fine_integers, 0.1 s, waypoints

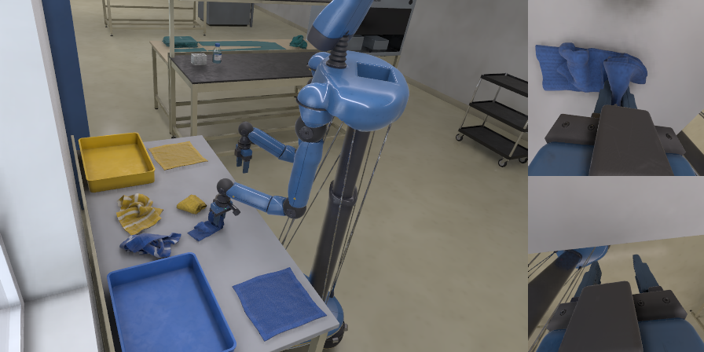R 395 -204 973, 0 0 -100, 66 -75 0, 59. L 425 122 860, 13 -13 -98, -60 -80 3, 19. Base. Camera 77 1511 2045, 10 -84 -54, -98 -18 11
39477,-20378,97310,-29393,-11078,21,5950,42452,12243,86039,28971,-9579,2446,1895,0,0,0

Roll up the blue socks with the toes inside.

39497,-20329,97329,-29385,-11192,-87,5950,42273,12126,86468,27410,-8628,1480,1654,12,-6,-1
